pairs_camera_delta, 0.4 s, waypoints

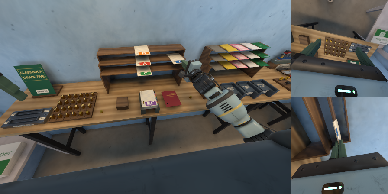R 227 -209 586, -22 -73 65, 0 -66 -75, 1. L -407 3 264, 0 65 76, -99 11 -10, 110. Base. Head -8 49. Camera 1373, 0 -65 -76

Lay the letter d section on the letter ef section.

R: position x=+1 y=-2 z=-7 rotation rx=-0.2 ry=+0.1 rz=+0.0 grip=-1 | L: position x=+0 y=+0 z=+0 | base forward=+0 left=+0 turn_left=+0.0
